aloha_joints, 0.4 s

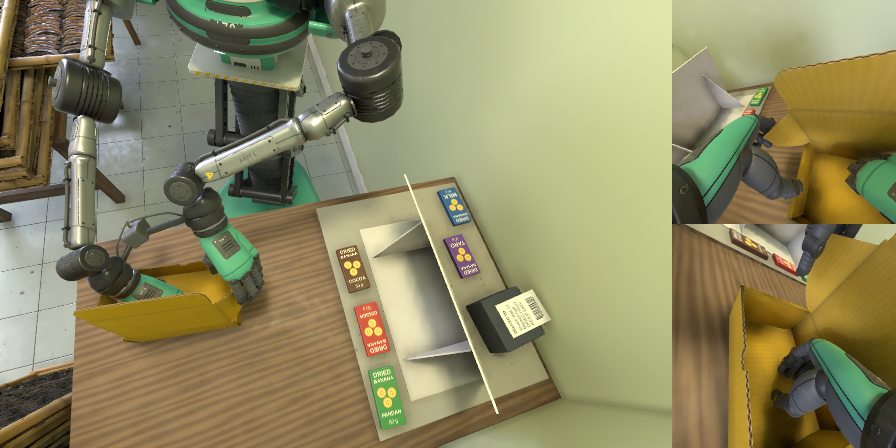R joints 61 7 -48 35 77 -61 -63, 614 -45 858, 1 2 -100, 33 94 2, 26, tips 15 26 124, 21 67 125, 4 67 125, -12 68 121, -27 70 109. L joints 99 19 -112 84 59 -83 131, 584 79 985, 19 -11 -98, -58 -82 -2, 69, tips 15 -6 124, 21 -89 125, 4 -90 126, -12 -88 122, -27 -90 109. Torso joints 328. Base. Camera 711 230 1606, -42 7 -91, -9 99 12
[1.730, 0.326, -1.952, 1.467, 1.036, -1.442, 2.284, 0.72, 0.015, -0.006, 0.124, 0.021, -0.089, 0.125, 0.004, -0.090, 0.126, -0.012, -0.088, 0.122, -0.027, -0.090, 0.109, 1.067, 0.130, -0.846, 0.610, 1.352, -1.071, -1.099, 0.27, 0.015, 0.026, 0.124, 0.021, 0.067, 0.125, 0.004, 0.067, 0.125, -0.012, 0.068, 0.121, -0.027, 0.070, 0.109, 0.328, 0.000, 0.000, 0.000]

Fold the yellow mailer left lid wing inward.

[1.701, 0.189, -1.962, 1.373, 0.979, -1.448, 2.252, 0.68, 0.015, -0.006, 0.124, 0.021, -0.086, 0.126, 0.004, -0.087, 0.125, -0.012, -0.087, 0.122, -0.027, -0.090, 0.109, 1.075, 0.102, -0.832, 0.532, 1.370, -1.058, -1.157, 0.12, 0.010, 0.031, 0.123, 0.021, 0.067, 0.125, 0.004, 0.067, 0.126, -0.012, 0.069, 0.121, -0.027, 0.070, 0.109, 0.327, 0.000, 0.000, 0.000]
